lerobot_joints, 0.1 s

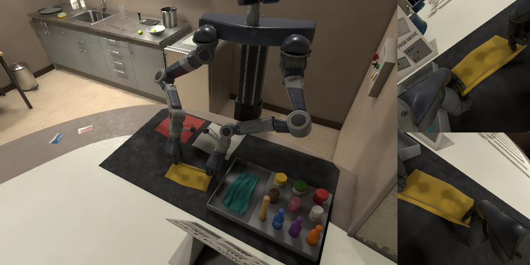R joints 75 52 -112 100 29 -55 55, 448 -232 18, -11 14 -98, 98 -13 -13, 19, tips 15 23 124, 15 70 125, 6 43 74, -10 40 66, -21 39 59. L joints 14 63 -108 84 33 -58 86, 455 -46 18, -14 -10 -98, -98 16 13, 18, tips 15 -23 124, 15 -70 125, 7 -44 74, -10 -40 66, -21 -39 59. Torso joints 789. Base. Camera 1193 233 989, -67 -31 -67, -38 92 -4
{"right_j1.pos": 74.8, "right_j2.pos": 52.5, "right_j3.pos": -111.9, "right_j4.pos": 99.9, "right_j5.pos": 28.9, "right_j6.pos": -54.9, "right_j7.pos": 54.9, "right_grip.pos": 19, "right_thumb_x.pos": 14.5, "right_thumb_y.pos": 23.3, "right_thumb_z.pos": 124.3, "right_index_x.pos": 15.1, "right_index_y.pos": 70.3, "right_index_z.pos": 125.4, "right_middle_x.pos": 6.2, "right_middle_y.pos": 43.4, "right_middle_z.pos": 74.4, "right_ring_x.pos": -9.9, "right_ring_y.pos": 40.3, "right_ring_z.pos": 65.9, "right_little_x.pos": -21.4, "right_little_y.pos": 38.9, "right_little_z.pos": 59.5, "left_j1.pos": 13.8, "left_j2.pos": 63.0, "left_j3.pos": -108.5, "left_j4.pos": 84.1, "left_j5.pos": 32.6, "left_j6.pos": -58.1, "left_j7.pos": 86.4, "left_grip.pos": 19, "left_thumb_x.pos": 14.7, "left_thumb_y.pos": -23.4, "left_thumb_z.pos": 124.3, "left_index_x.pos": 15.0, "left_index_y.pos": -69.9, "left_index_z.pos": 125.4, "left_middle_x.pos": 6.5, "left_middle_y.pos": -43.7, "left_middle_z.pos": 73.9, "left_ring_x.pos": -9.7, "left_ring_y.pos": -40.4, "left_ring_z.pos": 66.4, "left_little_x.pos": -21.5, "left_little_y.pos": -39.4, "left_little_z.pos": 59.3, "t1.pos": 789.4, "forward.pos": 0.0, "left.pos": 0.0, "turn_left.pos": 0.0}

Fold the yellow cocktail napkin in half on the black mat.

{"right_j1.pos": 74.6, "right_j2.pos": 52.5, "right_j3.pos": -111.8, "right_j4.pos": 99.7, "right_j5.pos": 29.2, "right_j6.pos": -55.0, "right_j7.pos": 54.8, "right_grip.pos": 17, "right_thumb_x.pos": 14.6, "right_thumb_y.pos": 24.1, "right_thumb_z.pos": 124.5, "right_index_x.pos": 14.8, "right_index_y.pos": 67.0, "right_index_z.pos": 125.4, "right_middle_x.pos": 6.0, "right_middle_y.pos": 43.5, "right_middle_z.pos": 73.8, "right_ring_x.pos": -10.0, "right_ring_y.pos": 40.4, "right_ring_z.pos": 65.5, "right_little_x.pos": -20.9, "right_little_y.pos": 39.0, "right_little_z.pos": 59.3, "left_j1.pos": 13.8, "left_j2.pos": 63.0, "left_j3.pos": -108.5, "left_j4.pos": 84.1, "left_j5.pos": 33.0, "left_j6.pos": -58.1, "left_j7.pos": 86.2, "left_grip.pos": 17, "left_thumb_x.pos": 14.7, "left_thumb_y.pos": -25.0, "left_thumb_z.pos": 124.3, "left_index_x.pos": 15.0, "left_index_y.pos": -67.8, "left_index_z.pos": 125.4, "left_middle_x.pos": 6.5, "left_middle_y.pos": -43.8, "left_middle_z.pos": 74.0, "left_ring_x.pos": -9.7, "left_ring_y.pos": -40.6, "left_ring_z.pos": 65.9, "left_little_x.pos": -21.3, "left_little_y.pos": -39.3, "left_little_z.pos": 58.6, "t1.pos": 789.2, "forward.pos": 0.1, "left.pos": 0.0, "turn_left.pos": 0.0}
